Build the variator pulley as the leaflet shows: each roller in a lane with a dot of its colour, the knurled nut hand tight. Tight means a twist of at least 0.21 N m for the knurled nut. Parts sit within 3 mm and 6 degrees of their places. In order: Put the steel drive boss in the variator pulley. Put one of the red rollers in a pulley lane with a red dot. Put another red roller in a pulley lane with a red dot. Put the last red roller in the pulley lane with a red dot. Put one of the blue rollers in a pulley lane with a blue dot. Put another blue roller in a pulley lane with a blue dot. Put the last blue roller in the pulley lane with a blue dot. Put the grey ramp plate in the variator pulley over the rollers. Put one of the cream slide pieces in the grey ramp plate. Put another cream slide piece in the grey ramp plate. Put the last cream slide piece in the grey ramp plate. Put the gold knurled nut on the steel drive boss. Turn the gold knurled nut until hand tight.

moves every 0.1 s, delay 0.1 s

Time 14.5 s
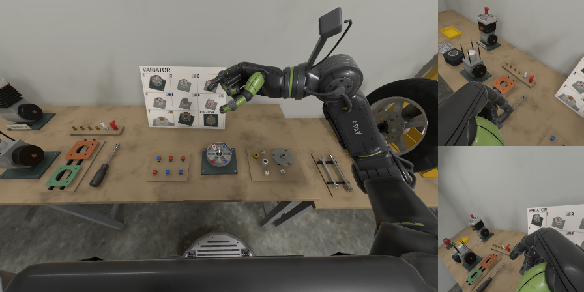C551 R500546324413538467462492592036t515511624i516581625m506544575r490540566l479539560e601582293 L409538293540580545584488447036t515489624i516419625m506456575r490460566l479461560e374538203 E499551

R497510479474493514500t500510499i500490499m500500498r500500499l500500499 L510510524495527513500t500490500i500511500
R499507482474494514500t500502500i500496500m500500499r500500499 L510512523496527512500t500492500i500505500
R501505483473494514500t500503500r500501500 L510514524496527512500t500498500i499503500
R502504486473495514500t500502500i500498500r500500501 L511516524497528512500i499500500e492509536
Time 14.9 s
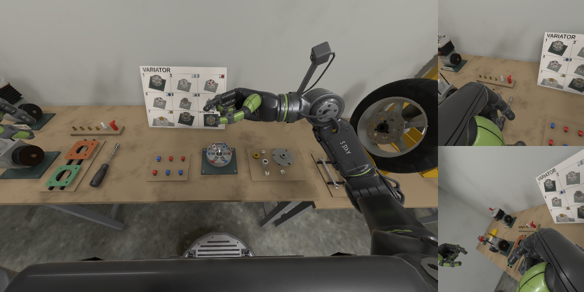C551 R498549313413496450451522584026t515518624i516574625m506543573r490540566l479539559e600596282 L413545304536592518552497415018t515477624i516430625m506457575r490460566l479461560e367540223 E499551

R503502489474496514500t501516497i501484497m500500498r500500498l500500499 L511517524498528511500t500496499i500507499m500500499r500500499l500500499e493513534
R505501492474497513500t500501500i499500500m500500501r500499500l500500501 L511519524499528511500t500499500i500501500r500500499e495513532
R506501495473498513500t500508499i500493499m500500499r500500499l500500499 L513521523500528511500t501493499i501507499m500500499r500500499l500500499e497511531
R507501497473498513500t499494501i499509501m500500502r500500501l500500501 L514523523500528511500t500500501i500498500m500500501r500500501l500500501
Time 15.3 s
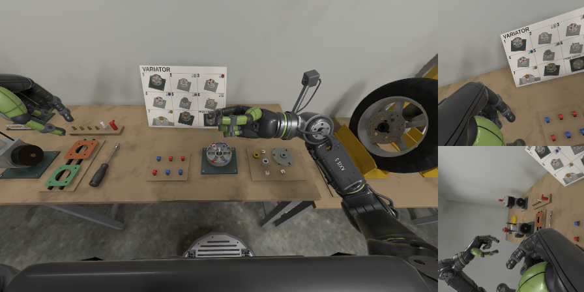C551 R500548310420458456441541569016t515524624i516568625m506543573r490540565l479539559e599604273 L418554314524597502511500401014t515474624i516433625m506457574r490460565l479461559e365545238 E499551

R508501499473498512500 L515524523501528510500t500501500r500500501l500500501
R508502503472499512500 L516527523502529510500
R509503506472499512500 L517528522503529509500
R510504507473500512500 L519530521504529508500
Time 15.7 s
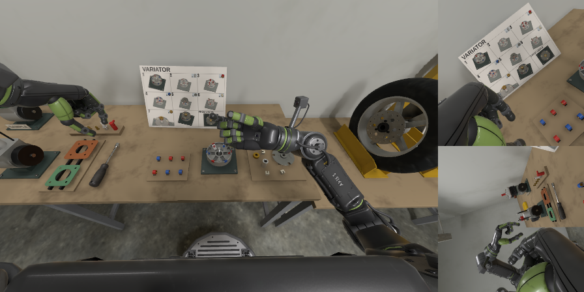C551 R504548312432430479430554547022t515521624i515573625m506543574r490540566l478539560e599609263 L424566324509600497467500406016t515475624i516432625m506457575r490460566l478461560e366551251 E499551

R511505509473501511500 L520532521505529508500
R511507511472501511500 L522533520506529508500
R511510513472501511500 L524534518507529507500
R511512514472501510500 L527536516507529506500
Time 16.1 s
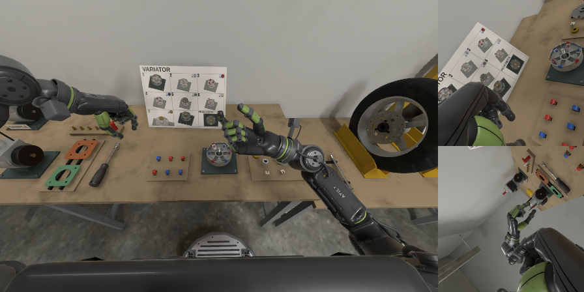C551 R509551318446417514421556525022t515521624i515574625m506543574r490540566l478539560e601611255 L433582333497600504429500430016t515475624i516431625m506457575r490460566l478461560e370560263 E499551

R511514515472502510500 L529537515508528506500
R512516515472502510500 L531537513509528505500
R512519516472502510500 L533536511510528504500
R512521516471503509500 L535536509510528503500
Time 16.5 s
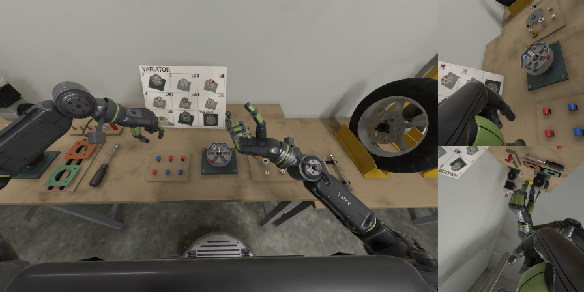C551 R514559327460424550413549504022t515521624i515574625m506543574r490540566l478539560e607606252 L446599340494598519406500466016t515475624i516431625m506457575r490460566l478461560e377571273 E499551

R512522515471504508500 L536536507510527502500
R512524515472504508500 L530536504509521502500
R512526514472504508500 L518537501506512501500
R512528513471505508500 L509533500503506500500
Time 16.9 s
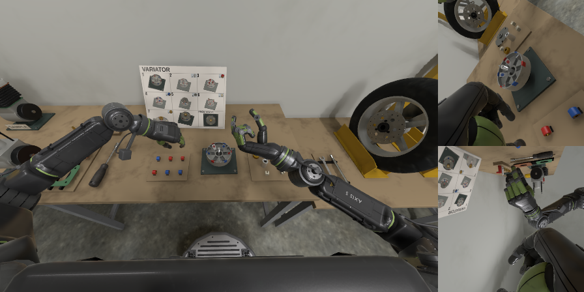C551 R520571335473448581407535492022t515521624i515574625m506543574r490540566l478539560e617595255 L459615343499595531400500497016t515475624i516431625m506457575r490460566l478461560e383581278 E499551

R512529511471505508500 L502525499
R512529510471505507500 L500514499
R513529510472506507500 L500505499
R513529508472507506500
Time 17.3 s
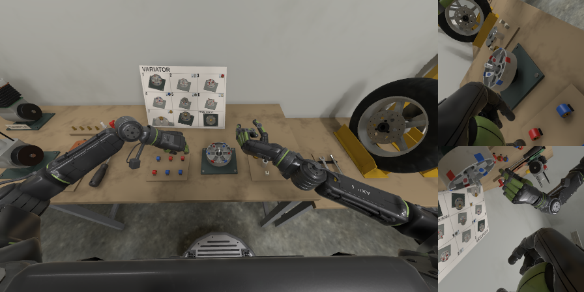C551 R527586341486486598402518488022t515521624i515574625m506543574r490540566l478539560e622585258 L460623343500595532400500499016t515475624i516431625m506457575r490460566l478461560e384584277 E499551

R513528506471507506500
R514526504471507506500
R515524503472508506500
R516522502472509506500
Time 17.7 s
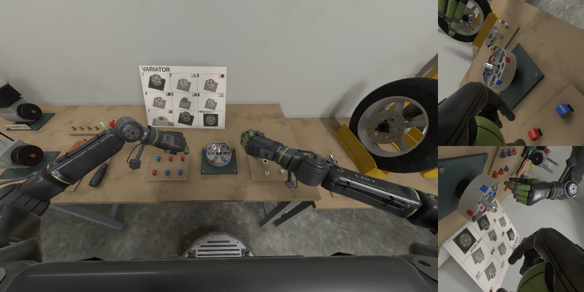C551 R532599343495523597400506494022t515521624i515574625m506543574r490540566l478539560e624579261 L460623343499595532400500499016t515475624i516431625m506457575r490460566l478461560e384584277 E499551

R516519500471509505500
R516514497472510505500
R516510496472510505500
R517505494472511505500
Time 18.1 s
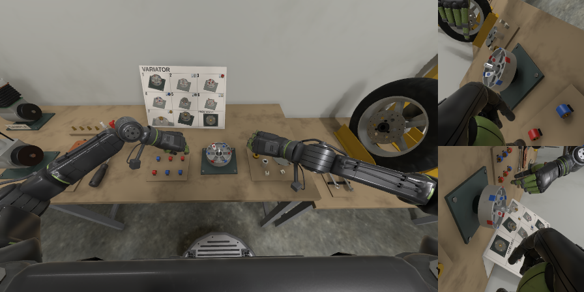C551 R541609342506565575401496511022t515521624i515574625m506543574r490540566l478539560e626568265 L460623343499595532400500499016t515475624i516431625m506457575r490460566l478461560e384584277 E499551

R517499492472511504500
R516494488472511504500
R515488485472511504500
R512496487477509503500
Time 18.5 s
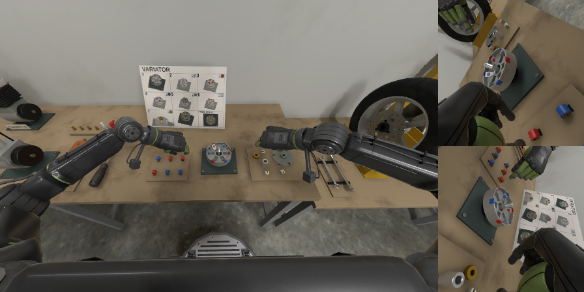C551 R549608336510591540405498530022t515521624i515574625m506543574r490540566l478539560e627562266 L460623343499595532400500499016t515475624i516431625m506457575r490460566l478461560e384584277 E499551

R507512491486505502500
R503521495493503501500
R500520498
R499513499
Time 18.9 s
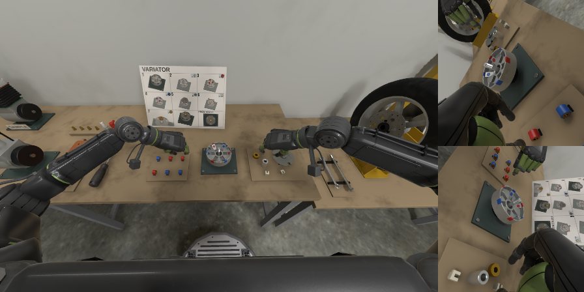C551 R551615333510596527406500535022t515521624i515574625m506543574r490540566l478539560e626563266 L460623343499595532400500499016t515475624i516431625m506457575r490460566l478461560e384584277 E499551

hold
R500500499
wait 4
R500498499 L500498499
hold
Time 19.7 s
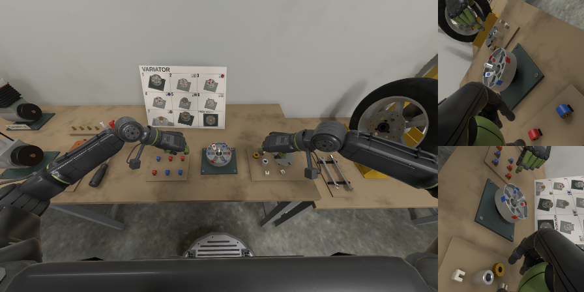C551 R551616333510596527406500535022t515521624i515574625m506543574r490540566l478539560e626564266 L460623343499595532400500499016t515475624i516431625m506457575r490460566l478461560e384584277 E499551

hold
R499500499 L499499499
R500509501
R500518503
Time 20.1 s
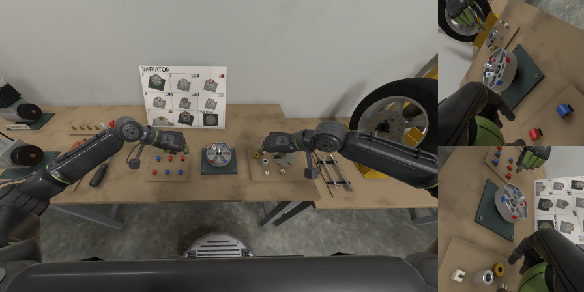C551 R551618333510596527406500535022t515521624i515574625m506543574r490540566l478539560e626564266 L459623343499595532400500499016t515475624i516431625m506457575r490460566l478461560e384584277 E499551

R500521504 L500499499
R500520503
R500518501
R500515499
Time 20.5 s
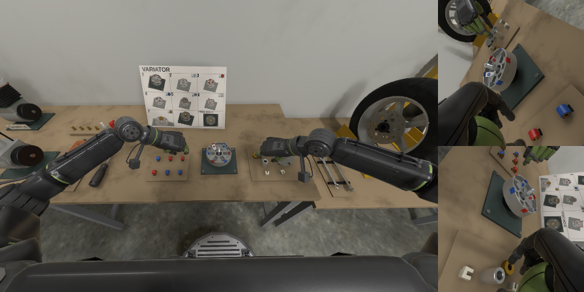C551 R551627335510596527406500535022t515521624i515574625m506543574r490540566l478539560e625568267 L459623343499595532400500499016t515475624i516431625m506457575r490460566l478461560e384584276 E499551

R500508499
hold
hold
Rt501505500i500497500
hold
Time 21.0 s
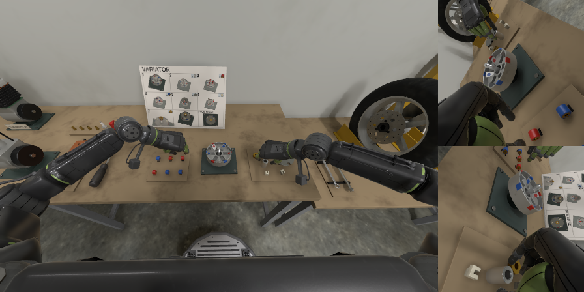C551 R551630335510596527406500535022t515522624i515573625m506543574r490540566l478539560e625569267 L459623343499595532400500499016t515475624i516431625m506457575r490460566l478461560e384584277 E499551

Rt500504500i500496500
Rt500503500
Rt500503500i500497500
Ri500497500
Rt500503500i500497500
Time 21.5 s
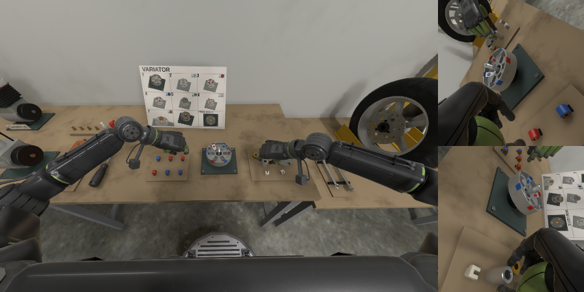C551 R551630335510596527406500535014t515527624i515569625m506543574r490540566l478539560e625569267 L459623343499595532400500499016t515475624i516431625m506457575r490460566l478461560e384584277 E499551

Rt500503500i500497500
Ri500497500
Rt500498500i500497500
Rt500499500i500501500
Rt500506499i500495499m500500499r500500499l501500499
Rt501512497i501490497m500500497r500500497l501500497
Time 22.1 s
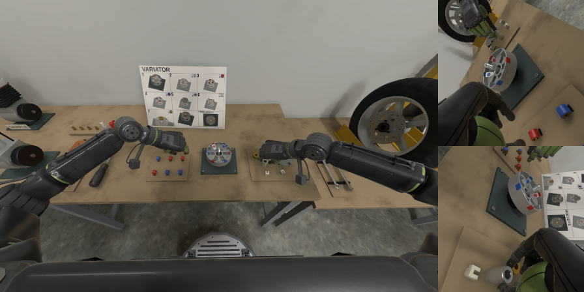C551 R551630335510596527406500535012t515528624i516566625m506543574r490540566l478539560e625569267 L459623343499595532400500499016t515475624i516431625m506457575r490460566l478461560e384584277 E499551

Rt501515496i502486496
Rm500500497r500500497l501500497
Rt501514496i502487496m500500497r500500497l501500498
R499497499m500500497l500500498
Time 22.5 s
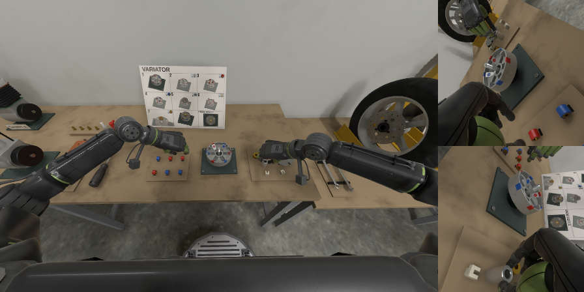C551 R551630335510596527406500535008t515531624i516564625m506543571r490540562l479539556e625569267 L459623343499595532400500499016t515475624i516431625m506457575r490460566l478461560e384584277 E499551

R499488499i501487496m500500497r500500497l500500498
R498477499m500500497l500500498
R489468501m500500497r500501497l500501498
R478464503t501512497i502488497m500500497l500501498
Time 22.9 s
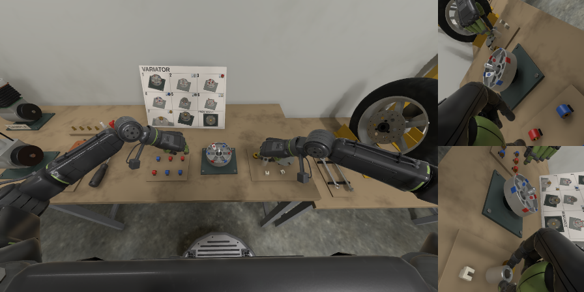C551 R551625335510596527406500535008t515531624i515564625m506543567r490540560l479539554e625567267 L459623343499595532400500499016t515475624i516431625m506457575r490460566l478461560e384584276 E499551

R469463504t501513496i502487496m500500497
R464466505t501515495i502485495m500501498r499501499l500501499
R458472506t501516495i502484495r499501499l500501499e475499538
R454480506m500501499
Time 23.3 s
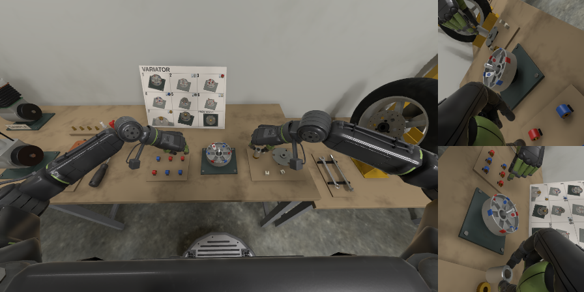C551 R536608338510596527406500535007t515532624i515564625m506544564r490541557l478541552e617567282 L459623343499595532400500499016t515475624i516431625m506457575r490460566l478461560e384583277 E499551

R451489507m500501499r500501499l500501499
R451495507
R454498506
R458500505
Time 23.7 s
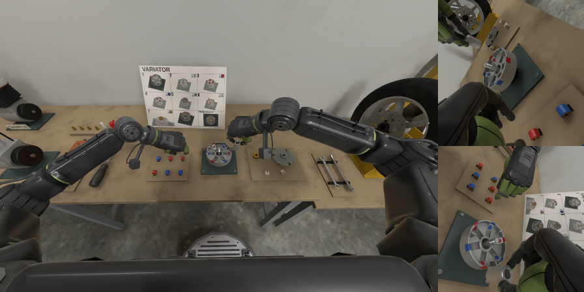C551 R514604342510596526406501535008t515532624i515564625m506545563r490542556l478542551e600569298 L460623342499595532400500499016t515475624i516431625m506457575r490460566l478461560e384584276 E499551

R468500504
R479500503
R490499501
hold
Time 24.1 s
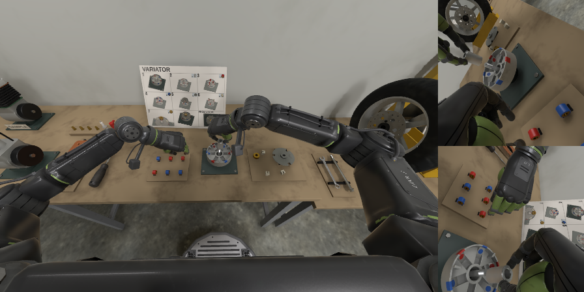C551 R502605344511596527406501535008t515532624i515564625m506545563r490542556l478542551e591571304 L460623342500595532400500499016t515475624i516431625m506457575r490460566l478461560e384583276 E499551

hold
hold
hold
hold
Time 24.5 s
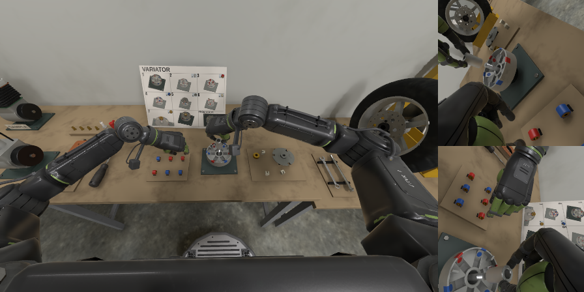C551 R502605344510596527406500535008t515532624i515564625m506545563r490542556l478542551e591571304 L460623342500595532400500499016t515475624i516431625m506457575r490460566l478461560e384583276 E499551

hold
R502499499
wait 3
R500500499
R501502498
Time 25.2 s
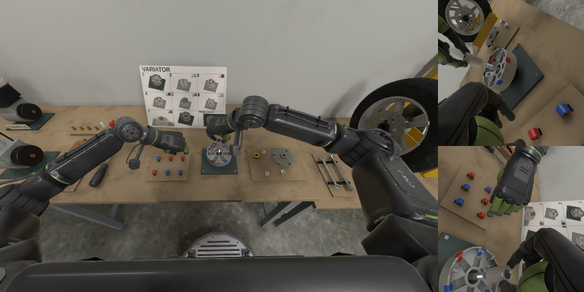C551 R502605344510596527406500535008t515532624i515564625m506545563r490542556l478542551e592571304 L460623342500595532400500499016t515475624i516431625m506457575r490460566l478461560e384583276 E499551

R501503498499500500500
R501504499
R501503499499500500500
hold
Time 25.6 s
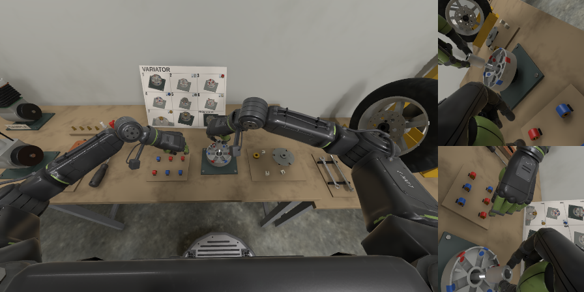C551 R502607344510596526406501535008t515532624i515564625m506545563r490542556l478542551e592572303 L460623342500595532400500499016t515475624i516431625m506457575r490460566l478461560e384584276 E499551

R500501499
R500503499
R501504498
R501504498
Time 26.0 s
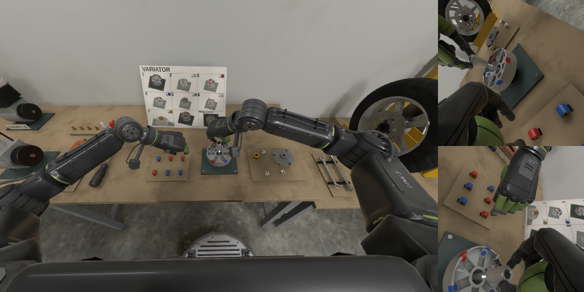C551 R502608344511596525406501535008t515532624i515564625m506545563r490542556l478542551e591572303 L460623342500595532400500499016t515475624i516431625m506457575r490460566l478461560e384584276 E499551

R501503499
hold
hold
hold
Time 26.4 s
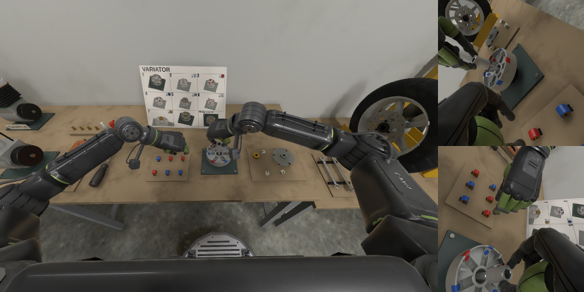C551 R502610344511596525406501535008t515532624i515564625m506545563r490542556l478542551e592573303 L460623342500595532400500499016t515475624i516431625m506457575r490460566l478461560e384584276 E499551

R500507499
R500515499e501505498
R501519499
R501518500
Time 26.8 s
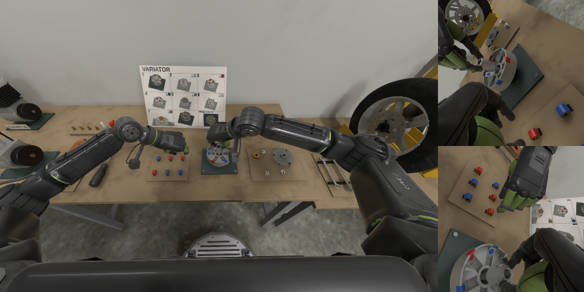C551 R502616344511596525406501535008t515532624i515564625m506545563r490542556l478542551e592575302 L460623342500595532400500499016t515475624i516431625m506457575r490460566l478461560e384583276 E499551

R501516499
R500513498
R501509499
R501507499
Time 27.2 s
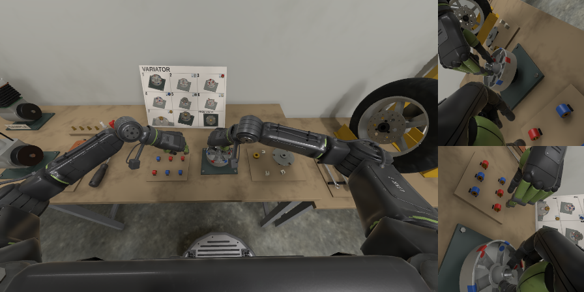C551 R502622344511596525406501535008t515532624i515564625m506545563r490542556l478542551e592578301 L460623342500595532400500499016t515475624i516431625m506457575r490460566l478461560e384583276 E499551

Rt500515495r500501499
R500500499
hold
hold
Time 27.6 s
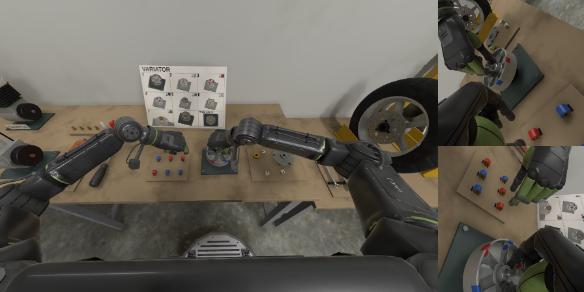C551 R502623344511596525406501535008t514532624i515564625m506545563r490543556l478542551e592579300 L460623342500595532400500499016t515475624i516431625m506457575r490460566l478461560e384583276 E499551

R501499499t501512497i502488497 L499507502
R501498499t501504499i501496499 L498515504501501500500
R501495499t500499500i500501500 L499518504
R500489499t500497500i500503500 L499517503
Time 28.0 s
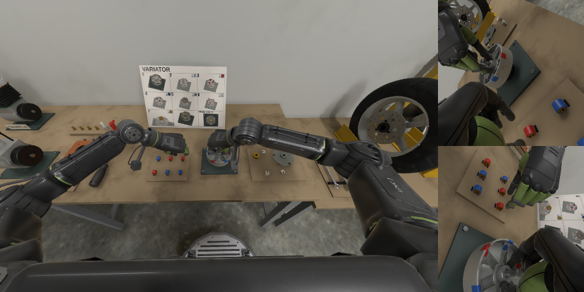C551 R502623344511596525406501535009t514531624i515566625m506545563r490543556l478542551e592579300 L459628344500595533400500500016t515475624i516431625m506457575r490460566l478461560e385585276 E499551

R500482499t500495500i500505500 L499515501
R503477499t501493500i500505500m500499505r500499504l500498504 L500512499
R514477500499500500500t501494500m500498507l500499503 L501506499
R527481501497500501500m500499508r500498507l501498506
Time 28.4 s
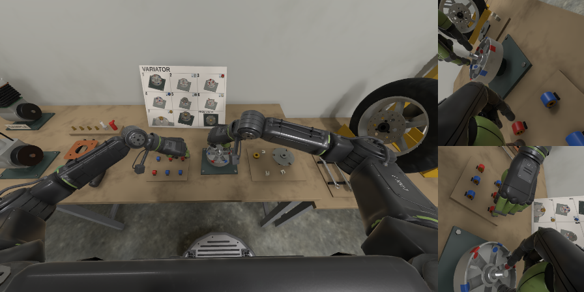C551 R503615344510596525406501535017t515525624i515570625m506544565r490542558l478541553e592576301 L459634344500595532400500500016t515475624i516431625m506457575r490460566l478461560e386587275 E499551

R540489502496499502500m500500506r500499504l501500503
R549496503495499502500m500500505r500500502l500500503
R552499504494500502500m500500502r500500502l500500502
R553500504494500502500m500500502r500499503 L500499499
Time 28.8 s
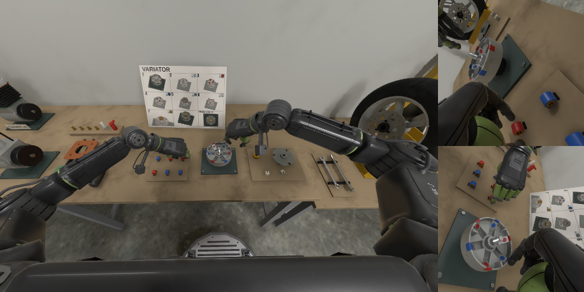C551 R524612345507598518406501534019t515523624i515571625m506543573r490541563l478540557e608570291 L459634345500595533400500500016t515475624i516431625m506457575r490460566l478461560e386588275 E499551

R552501503495500502500e527490474
R551504503495500502500r500500502l500500501e523491475
R551506504495499502500
R550510504495499502500
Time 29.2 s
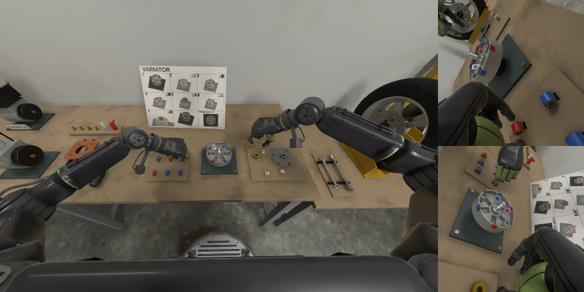C551 R544613346504599511406500534019t515523624i515571625m506543574r490540566l478540559e617568282 L458634345500595533400500500016t515475624i516431625m506457575r490460566l478461560e386588275 E499551

R548517503495500501500l501499501
R545521503495500501500
R541523503495500501500
R536522503496500501500
